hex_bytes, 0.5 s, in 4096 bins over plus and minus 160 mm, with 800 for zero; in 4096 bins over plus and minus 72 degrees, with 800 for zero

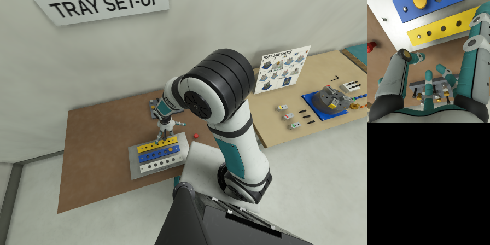R -102 768 291, 0 100 -1, -58 1 81, 35, tips 0 -26 147, 110 -36 132, 15 21 147, -14 20 146, -110 -35 132. Base. Head 18 66. Camera 875, 0 91 41, 100 0 0

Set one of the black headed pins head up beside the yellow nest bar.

529D4280D8007FB70AC7C8008008007F4805817800800800800800800800800800800800800800800
